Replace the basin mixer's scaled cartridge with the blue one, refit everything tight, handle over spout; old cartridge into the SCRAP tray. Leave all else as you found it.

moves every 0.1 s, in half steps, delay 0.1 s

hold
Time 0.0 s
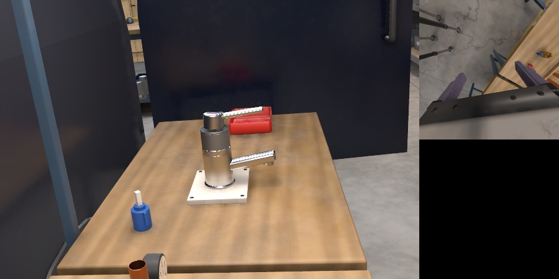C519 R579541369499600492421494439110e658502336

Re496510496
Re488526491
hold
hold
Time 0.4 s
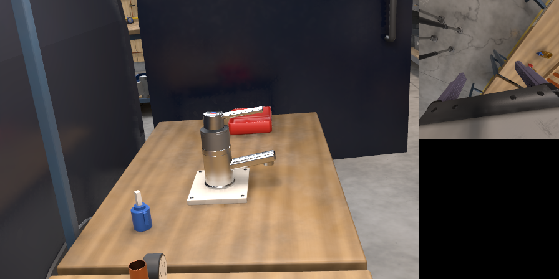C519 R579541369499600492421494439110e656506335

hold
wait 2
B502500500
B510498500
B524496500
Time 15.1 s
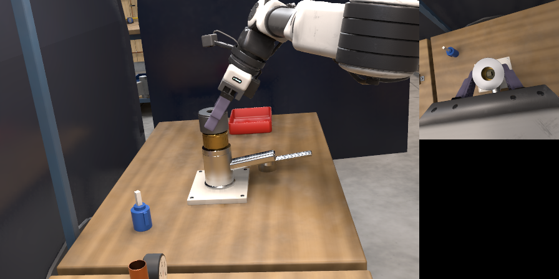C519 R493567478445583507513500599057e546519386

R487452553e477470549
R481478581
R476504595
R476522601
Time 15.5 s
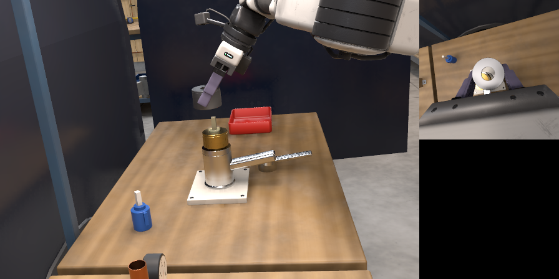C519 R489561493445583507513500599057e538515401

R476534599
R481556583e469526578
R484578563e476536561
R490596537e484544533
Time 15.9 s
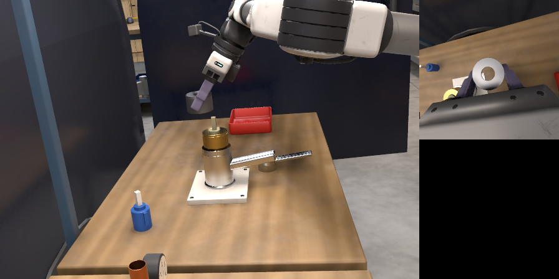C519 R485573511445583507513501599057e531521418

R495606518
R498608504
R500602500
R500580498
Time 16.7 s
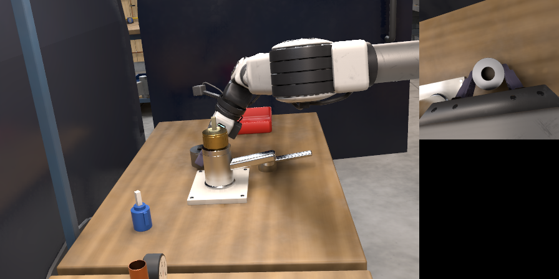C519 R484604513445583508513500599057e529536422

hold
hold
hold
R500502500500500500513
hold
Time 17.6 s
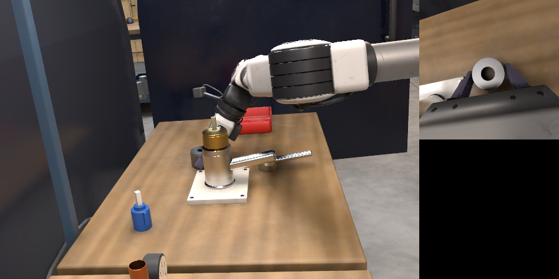C519 R484604513445583507513500599070e529536422

R500440500498502500494
R502418500494508494500
R506408500489514483500
R508400496485522477500e508438500
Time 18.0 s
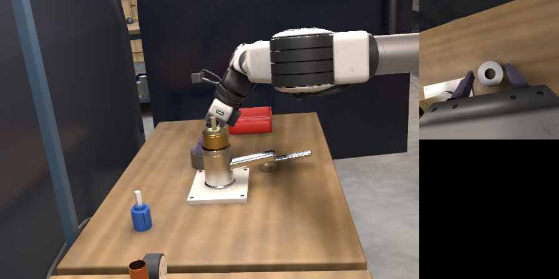C519 R485591513448585507517502598070e529528421

R511398487484530471500
R514406463482534467500
R520422439482536467500
R523446417486536469500e515480451
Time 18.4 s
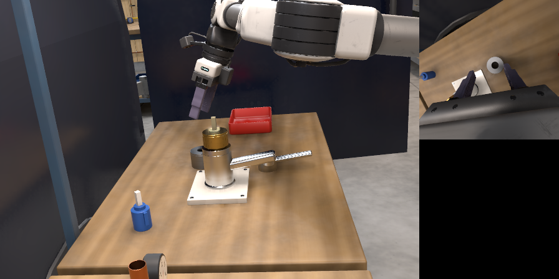C519 R487570507469595504540509591064e532518418

R524466403490534469500e518492437
R526480395492532471500e522496431
R526494397492530473500
R519528421493530478500
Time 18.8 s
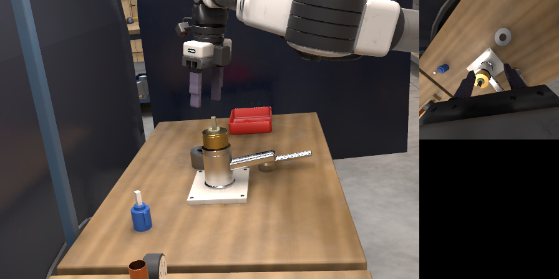C519 R492563487490599502563505578064e536517404

R511564451495530484500
R505576478496520492500e499536486
R502564492
R500542498
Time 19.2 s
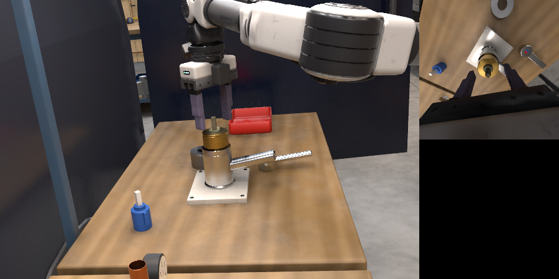C519 R495575478500600500576500566064e537525399

R500528500
R500518500
R500512500500500500472
R500506500
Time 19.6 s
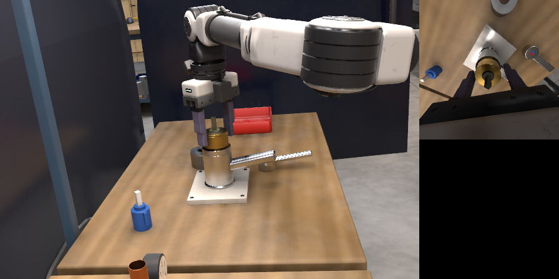C519 R495580478500600500575500566064e536527399

R500504500
hold
hold
hold
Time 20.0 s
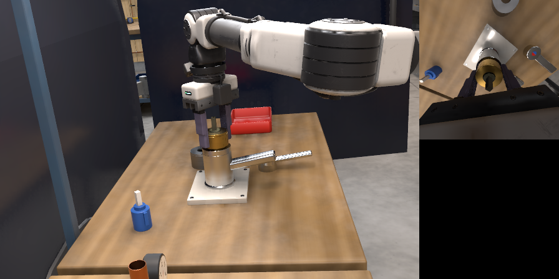C519 R494581477500600500575500566051e536528399

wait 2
R502500502500454500500e500494502
R502500502500408500500
R502500502500390500500e502486500
R502500502500388500500
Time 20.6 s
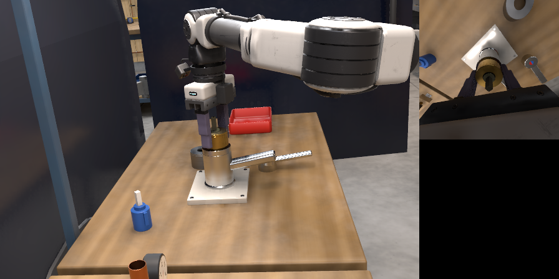C519 R495581477500600500542500591051e537526399

R502500502500388500500e502486500
R502498502500388500500
R502498502500388500500e502484502
R502498502500388500500
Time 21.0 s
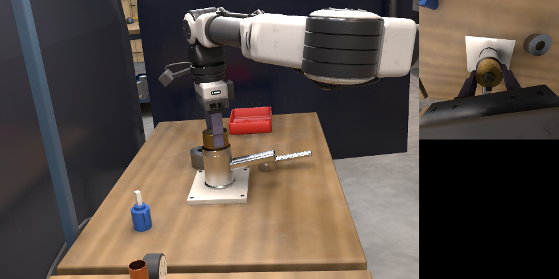C519 R495581477500600500462500592051e537523399

R502498502500388500500e502482502
R502498502500388500500
R502498502500388500500e502482504
R502498502500388500500
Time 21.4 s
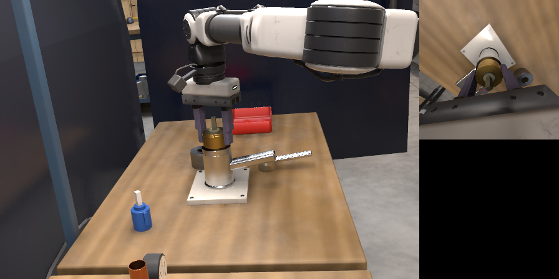C519 R495581477500600500406500535051e538520399

R502498502500388500500e502480506
R502498502500388500500
R502496502500388500500e504476506
R500496502500388500500
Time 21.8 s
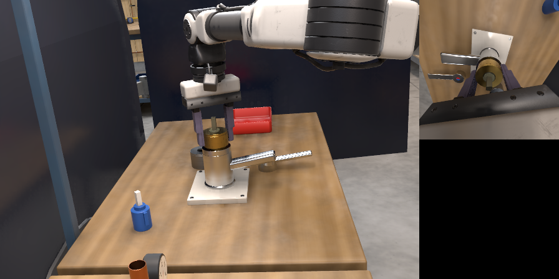C519 R495581477500600500411500455051e538516399

R500496502500388500500e504476506
R500496502500390500500
R500496502500390500500e504474508
R500496502500388500500
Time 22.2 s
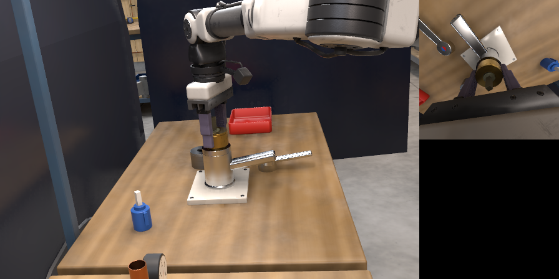C519 R495581477500600500472500404051e539512400

R500496502500388500500
R500496502500390500500e500502500
R500496502500390500500
R500496502500388500500
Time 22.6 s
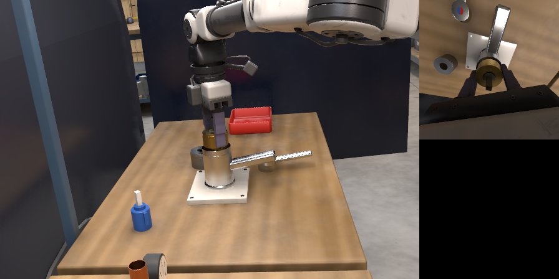C519 R495581477500600500551500414051e539511401

R500496502500388500500e498502502
R500496502500388500500
R500496502500390500500
R500496502502396500500e506476508
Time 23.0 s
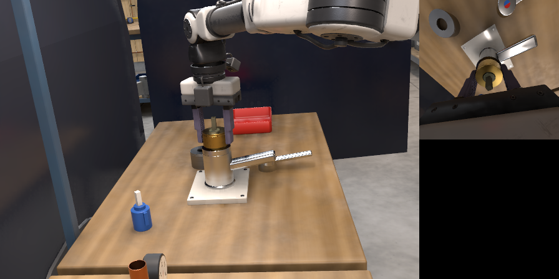C519 R495581477500600500598500479051e540510401

R500496502502434500500
R500496502500476500500
hold
hold
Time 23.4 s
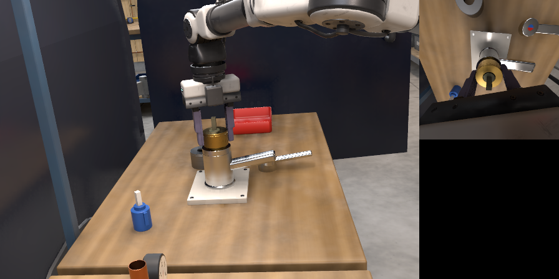C519 R495581477500600500598500518051e540507402

R500496502500502500510
R500496502500512500500
R500496502500550500500
R500498500500588500500e494522494
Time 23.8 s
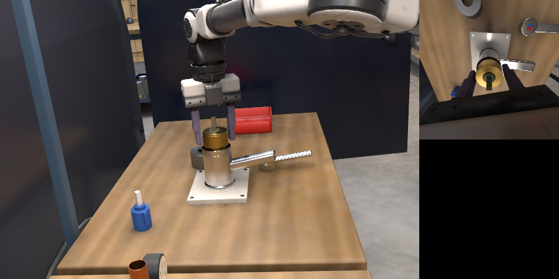C519 R495580478500600500600500503061e540509401

R500502498500606500500
R500502500500610500500e494522496
R500502500500610500500
R500500500500610500500e496520496
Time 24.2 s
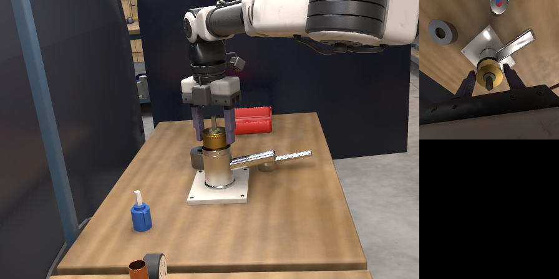C519 R495580478500600500572501430061e539514400

R502502500500610500500
R500502500500612500500e496518498
R500502500500612500500
R500500500498610500500e496514502
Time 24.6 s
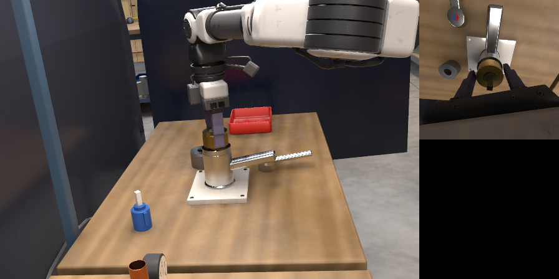C519 R495581478500600501498501400061e538518399

R500500500500610500500
R500500500500610500500e498514498
R500502500500610500500
R500500500500610500500e498512500
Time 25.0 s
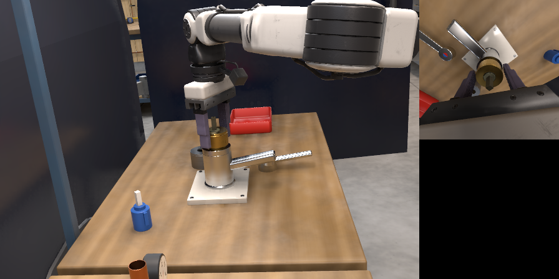C519 R495581478500600500426500433061e537522399

R500500500500610500500
R502500500500610500500e498510500
R502500500500610500500
R500500500500610500500e498512500
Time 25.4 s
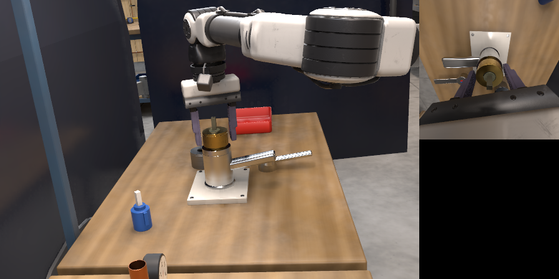C519 R495581478500600500400500507061e537525399

R500500500500612500500e498508502
R500500500500612500500
R500500500500610500500e498508502
R500502500502610500500
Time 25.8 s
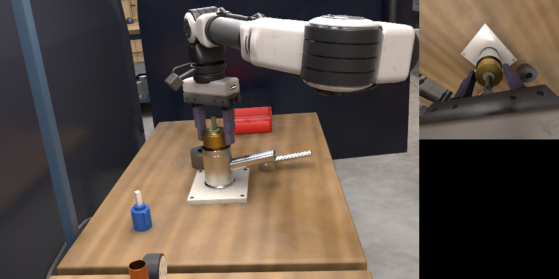C519 R495581478500600500437500578061e536527399

R500500500502610500500e498508502
R500500500500610500500
R500500500500610500500e498504504
R500502500500610500500
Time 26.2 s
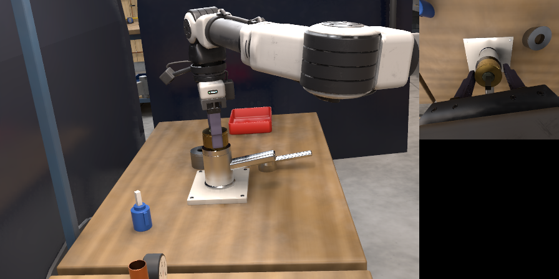C519 R495581478500600500513500599061e536529399

R500500500500610500500e500510498
R500500500500604500475e500508498
R500500500500570500500
R500500500500530500500
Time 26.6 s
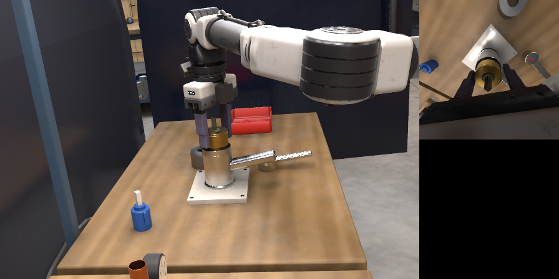C519 R495581478499600500574501567061e536531399

R500500500500508498500
hold
hold
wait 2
R502500502500454500500e502496496
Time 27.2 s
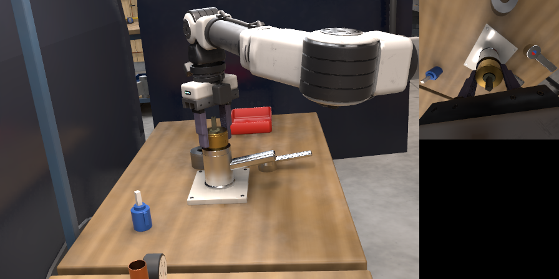C519 R494581477500600499576501565051e536531399

R502500502500408500500e502490498
R502498502500390500500
R502498502500388500500e502490498
R502498502500386500500
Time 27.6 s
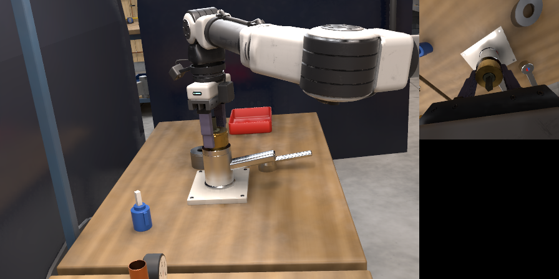C519 R494581477500600500524500597051e536529399

R502498502500386500500e502488498
R502498502500386500500
R502498502498388500500e502486500
R502496502498388500500
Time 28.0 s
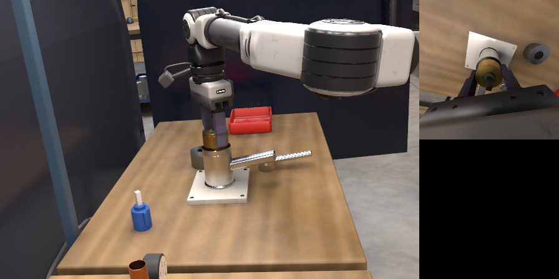C519 R494581477500600500445500584051e537527399

R502496502498386500500e502486500
R502496502498386500500
R502496502498386500500e502482502
R502496502498386500500
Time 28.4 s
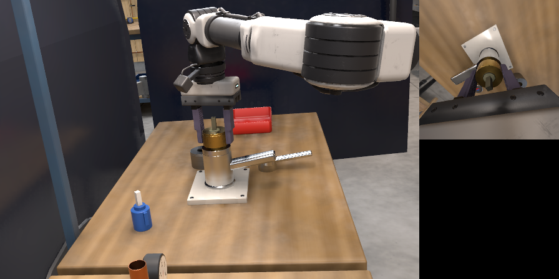C519 R494581477500600501401500517051e537525398

R502496502498388500500e502480504
R502496502498388500500
R502496502500386500500e502480504
R502496502500386500500
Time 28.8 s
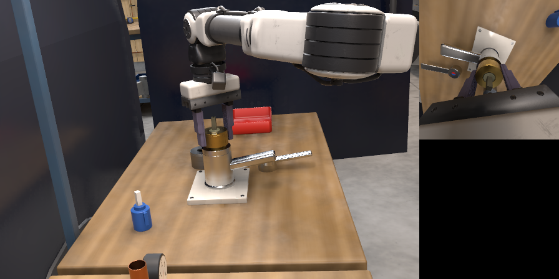C519 R495581477500600500420500439051e537522399

R502496502500388500500e502480504
R502496502500388500500
R502496502500386500500e504478504
R500496502500386500500
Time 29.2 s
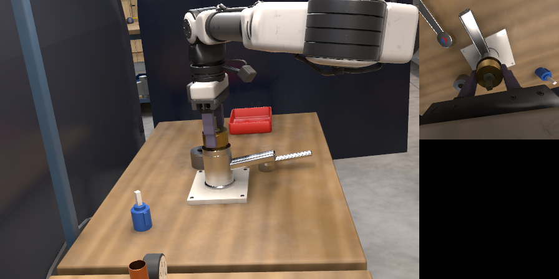C519 R495581477500600500490500400051e538518399

R500496502500388500500e504476506
R500496502500388500500
R500494502500388500500e504476506
R500494502500388500500
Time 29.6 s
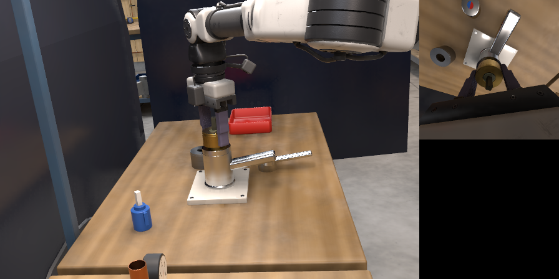C519 R495581477500600500567500426051e539514400

R500494502500388500500e506472508
R500494502500390500500
R500494502500396500500e506474508
R500494502500434500500
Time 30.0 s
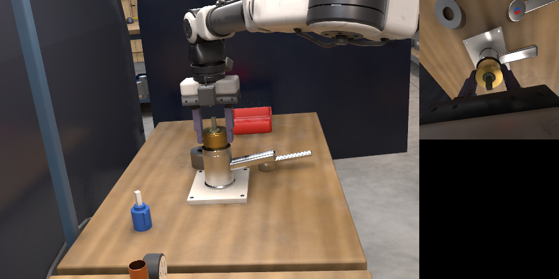C519 R495581477500600500600500498051e540509401

R500494502500476500500
hold
hold
R500500500500500500500
